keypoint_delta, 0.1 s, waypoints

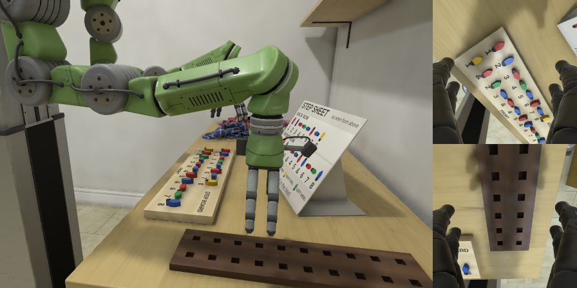R 92 259 482, 0 100 0, -17 0 -99, 126, tips 18 -74 146, 18 74 147, -18 74 147, -18 -74 147. L 53 190 1115, 0 100 0, 74 0 -68, 126, tips 18 74 147, 18 -74 147, -18 -74 147, -18 74 147. Base. Camera 379, 0 27 96, 100 -1 0

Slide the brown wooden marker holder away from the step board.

done
